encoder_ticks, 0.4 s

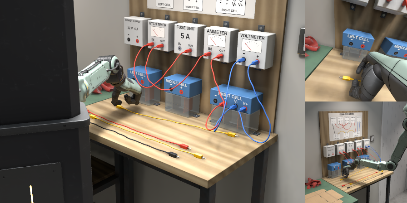R joints 35 14 81 -8 -54 46, 607 -361 27, 36 12 -93, 31 -95 0, 11, tips 22 35 129, 23 78 131, 8 52 90, -13 48 80. Torso joints 758. Base. Camera -955 -41 592, 91 -26 -33, -27 -96 0
2450,2207,2975,1955,1434,2576,11,22,35,129,23,78,131,8,52,90,-13,48,80,758,0,0,2048

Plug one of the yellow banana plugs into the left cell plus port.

2420,2238,2877,1927,1498,2612,5,22,37,128,24,74,129,8,52,88,-13,48,78,758,0,0,2048
